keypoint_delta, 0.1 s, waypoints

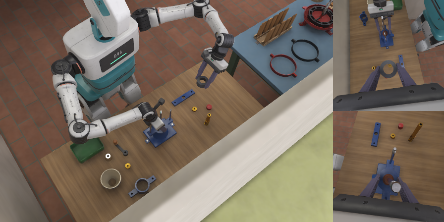R 27 1444 731, 28 94 21, 60 0 -80, 62. L 234 1261 888, -27 94 -20, -61 -1 80, 58. Base. Camera 1546, 4 87 49, 100 -4 0

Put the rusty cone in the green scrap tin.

R501500500523500468475500533 L499499499509501495497501511 B500500499
